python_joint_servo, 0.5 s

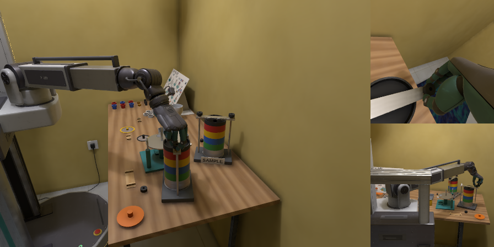R joints 56 94 205 -12 -59 19, 481 -664 1018, -1 1 -100, 31 -95 -1, 20, tips 16 30 121, 24 66 123, 6 65 122, -8 31 76, -17 31 67. Torso joints 672. Base. Camera 204 -1240 1376, 43 80 -40, 88 -48 0
arm.servo_j([0.970, 1.640, 0.205, -0.206, -1.036, 0.332])
arm.gripper.move(0.020)
arm.move_thumb(0.016, 0.030, 0.121)
arm.move_index(0.024, 0.066, 0.123)
arm.move_middle(0.006, 0.065, 0.122)
arm.move_ring(-0.008, 0.031, 0.076)
arm.move_little(-0.017, 0.031, 0.067)
torso.move(0.672)
base.move(0.000, 0.000, 0.000)

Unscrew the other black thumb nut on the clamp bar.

arm.servo_j([1.113, 1.636, 0.253, 0.507, -1.241, -0.945])
arm.gripper.move(0.005)
arm.move_thumb(0.016, 0.043, 0.118)
arm.move_index(0.023, 0.059, 0.122)
arm.move_middle(0.006, 0.059, 0.120)
arm.move_ring(-0.008, 0.030, 0.071)
arm.move_little(-0.016, 0.031, 0.062)
